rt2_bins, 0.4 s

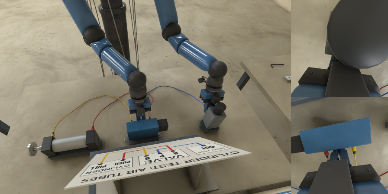R 625 64 70, 31 0 -95, -1 -100 0, 13. L 628 404 69, 31 -1 -95, -1 -100 0, 12. Base. Camera 987 23 747, -59 10 -80, 18 98 0

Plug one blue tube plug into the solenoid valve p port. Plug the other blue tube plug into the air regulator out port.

0 128 128 128 128 129 129 180 128 128 128 128 128 128 178 128 128 128
